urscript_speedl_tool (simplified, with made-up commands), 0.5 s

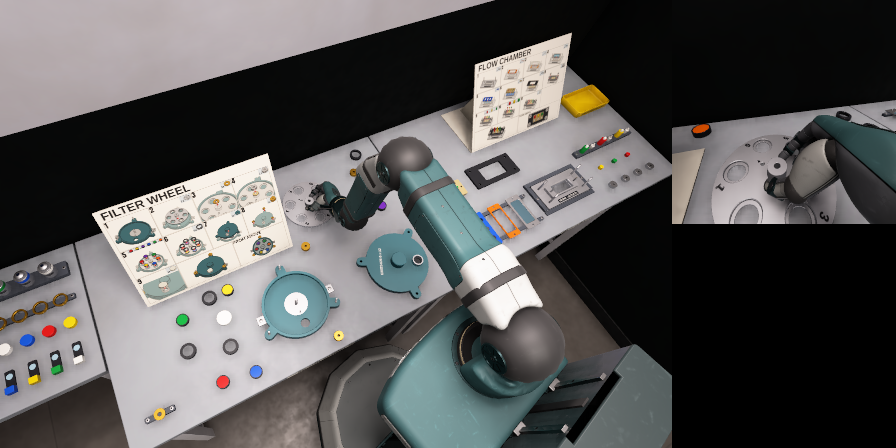R 18 1072 656, -58 81 11, 18 0 98, 17, tips 16 25 124, 15 69 125, 6 43 74. Base. Camera 1943, 8 88 47, 100 -9 0

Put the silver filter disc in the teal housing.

speedl(in_tool([0.000, 0.000, 0.000, 0.00, 0.00, 0.00]), a=5)
rq_move(255)
set_thumb([0.003, 0.031, -0.010])
set_index([0.004, -0.032, -0.010])
set_middle([0.000, 0.000, -0.005])
set_base([0.000, 0.000, 0.000])
